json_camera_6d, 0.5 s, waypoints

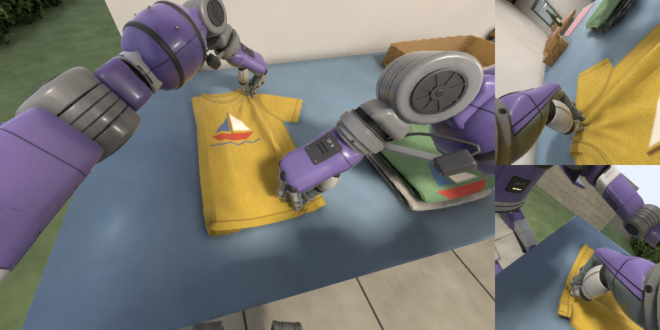R 91 65 335, 1 62 79, -97 18 -14, 0, tips 15 39 125, 22 50 126, 4 50 126, -13 47 122. L 9 -216 556, -5 42 91, -97 18 -14, 0, tips 13 -40 125, 22 -50 126, 6 -49 126, -13 -47 121. Base. Head 0 52. Camera 325, 0 -62 -79
{"right": {"position": [0.091, 0.065, 0.335], "rotation": [0.227, 0.765, -0.602, -0.974, 0.182, -0.136], "gripper": 0.000, "thumb": [0.015, 0.039, 0.125], "index": [0.022, 0.050, 0.126], "middle": [0.004, 0.050, 0.126], "ring": [-0.013, 0.047, 0.122]}, "left": {"position": [0.009, -0.216, 0.556], "rotation": [0.219, 0.892, -0.396, -0.974, 0.179, -0.137], "gripper": 0.000, "thumb": [0.013, -0.040, 0.125], "index": [0.022, -0.050, 0.126], "middle": [0.006, -0.049, 0.126], "ring": [-0.013, -0.047, 0.121]}, "base": [0.000, 0.000, 0.000], "head": [-0.001, 0.907]}

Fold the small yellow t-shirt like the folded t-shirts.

{"right": {"position": [0.070, 0.049, 0.306], "rotation": [0.221, 0.782, -0.582, -0.975, 0.174, -0.137], "gripper": 0.000, "thumb": [0.020, 0.076, 0.105], "index": [0.018, 0.028, 0.115], "middle": [0.005, 0.039, 0.120], "ring": [-0.013, 0.047, 0.122]}, "left": {"position": [-0.012, -0.232, 0.527], "rotation": [0.219, 0.892, -0.394, -0.974, 0.179, -0.138], "gripper": 0.000, "thumb": [0.020, -0.078, 0.105], "index": [0.018, -0.029, 0.115], "middle": [0.005, -0.039, 0.120], "ring": [-0.013, -0.047, 0.121]}, "base": [0.000, 0.000, 0.000], "head": [-0.001, 0.907]}
